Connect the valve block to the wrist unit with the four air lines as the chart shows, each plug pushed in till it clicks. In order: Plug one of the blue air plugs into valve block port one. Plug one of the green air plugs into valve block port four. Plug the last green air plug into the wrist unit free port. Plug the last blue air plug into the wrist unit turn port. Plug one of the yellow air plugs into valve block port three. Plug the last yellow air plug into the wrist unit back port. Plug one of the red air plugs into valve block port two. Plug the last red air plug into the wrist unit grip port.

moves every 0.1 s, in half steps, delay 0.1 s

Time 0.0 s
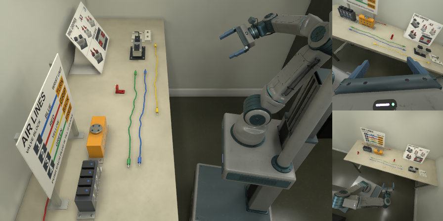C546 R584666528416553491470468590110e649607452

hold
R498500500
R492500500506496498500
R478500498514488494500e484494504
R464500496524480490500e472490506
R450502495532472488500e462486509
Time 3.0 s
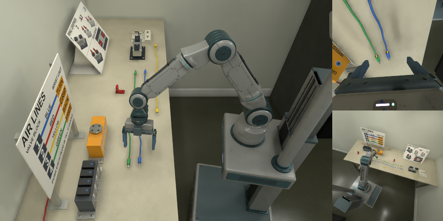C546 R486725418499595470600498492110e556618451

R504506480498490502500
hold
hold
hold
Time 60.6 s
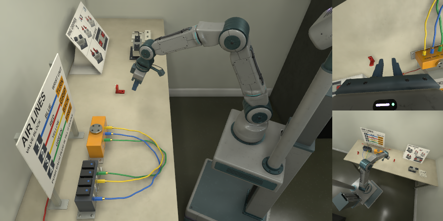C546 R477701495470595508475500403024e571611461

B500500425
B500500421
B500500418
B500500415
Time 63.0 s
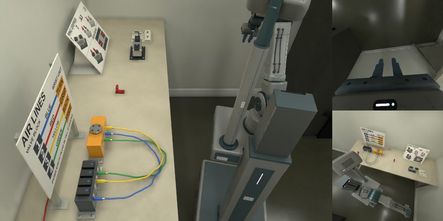C546 R639701605501595531400500502024e627611507

B500500471
B500500477
R498500500 B500500484
B500500491
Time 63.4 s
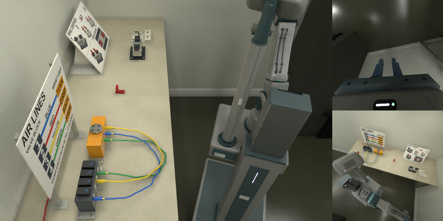C546 R653701604503595531401500511024e633611506

hold
B502500504
B504500510
R500500502 B506500517
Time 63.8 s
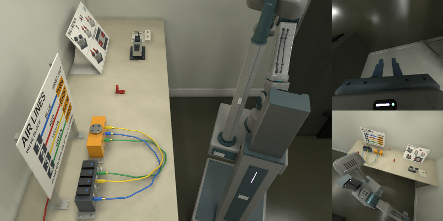C546 R655701604504595531401500512024e633611507

B507500523
R498498500 B509501529
R498500500 B512501534
R498500500 B514501539
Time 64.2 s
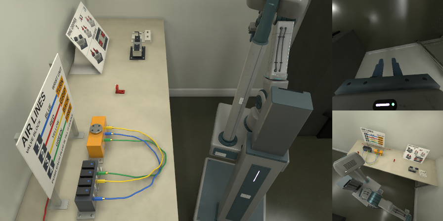C546 R647701608502595531400500506024e631611510

B516501544
B517501549
R498500500 B519501554
B521501558
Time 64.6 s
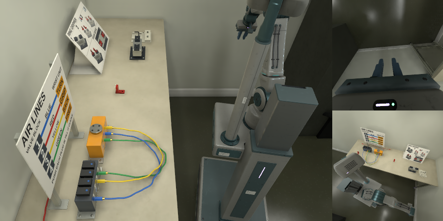C546 R625701616497595531400500492024e622611517

B523502563
B524502568
B525502571
B527502573
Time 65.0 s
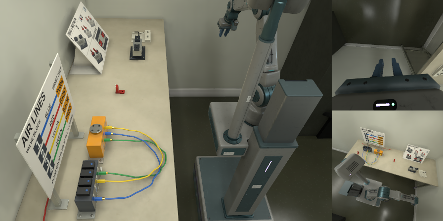C546 R599701621492595530403500475024e614611523

R498500500 B528502576
R498500500 B529502580
B529503583
B530503585
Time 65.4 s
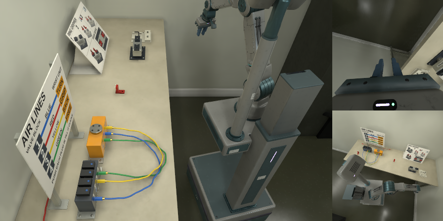C546 R563701622486595528411500455024e600611530

B530503585
B531503585
B531503587
B532503588
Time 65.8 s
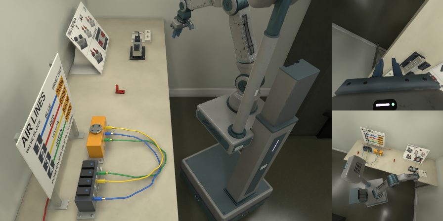C546 R524701613479595524425500434024e583611533

B531503588
B531503588
B531503586
B531503585
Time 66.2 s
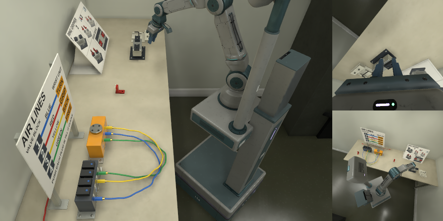C546 R487701593474595517445500416024e565611531

B530503583
B528503581
B527503578
B527503575
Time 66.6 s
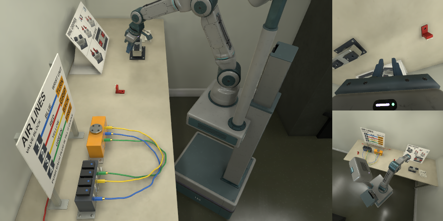C546 R458701567470595510467500405024e549611526

B526503572
B525503568
B523503564
B521502559
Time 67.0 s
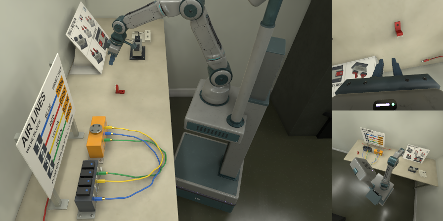C546 R439701538469595504489500401024e536611518

B520502554
B518502550
R500500502 B517502545
B515502539
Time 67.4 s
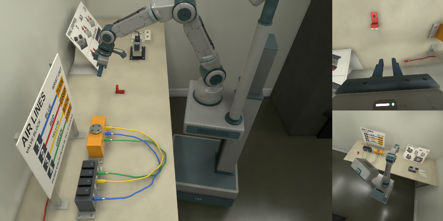C546 R428701513469595498506500400024e527611509

B513502534
B510502529
B508501524
B506501519
